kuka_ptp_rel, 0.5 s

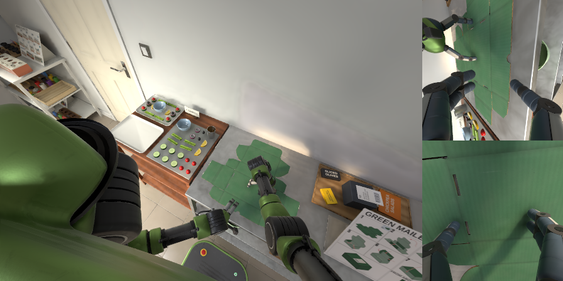R joints -29 29 42 -34 -92 -56, 541 -32 878, 0 0 -100, -1 100 0, 117, tips 0 -67 145, 12 67 146, -12 67 146. L joints -43 -28 111 -6 -75 34, 348 67 933, 76 -13 -64, -63 11 -77, 60, tips 0 39 146, 12 -38 146, -12 -38 146. Torso joints 816. Base. Head 29 53. Camera 96 39 1813, 52 29 -80, 49 -87 0

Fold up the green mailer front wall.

R: PTP_REL {A1 0.45, A2 -2.78, A3 7.42, A4 2.01, A5 -0.74, A6 -1.76}
R: GRIP(73.5)
R: SET_thumb({thumb_x 0.0, thumb_y 18.8, thumb_z -0.4})
R: SET_index({index_x 0.0, index_y -18.2, index_z -0.2})
R: SET_middle({middle_x 0.0, middle_y -19.0, middle_z -0.2})
L: PTP_REL {A1 0.65, A2 1.14, A3 -1.57, A4 0.06, A5 0.53, A6 -0.62}
